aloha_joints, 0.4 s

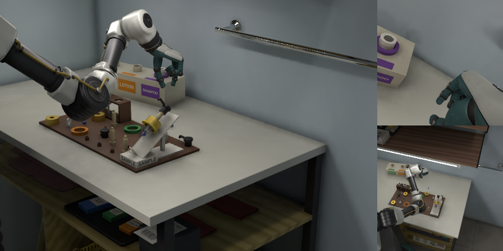R joints 31 39 90 12 -90 41, 524 -533 915, 0 -1 -100, 68 -73 1, 10, tips 15 29 124, 15 65 126, 6 44 75, -10 41 66, -22 39 59. Torso joints 298. Base. Camera -1283 -920 1469, 92 16 -35, 18 -98 0
[0.539, 0.678, 1.579, 0.210, -1.565, 0.714, 0.11, 0.015, 0.029, 0.124, 0.015, 0.065, 0.126, 0.006, 0.044, 0.075, -0.010, 0.041, 0.066, -0.022, 0.039, 0.059, 0.298, 0.000, 0.000, 0.000]

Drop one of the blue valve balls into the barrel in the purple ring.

[0.168, 0.894, 1.734, 0.343, -1.436, 1.048, 0.09, 0.014, 0.030, 0.124, 0.016, 0.065, 0.126, 0.006, 0.044, 0.074, -0.010, 0.041, 0.066, -0.021, 0.040, 0.059, 0.298, 0.000, 0.000, 0.000]
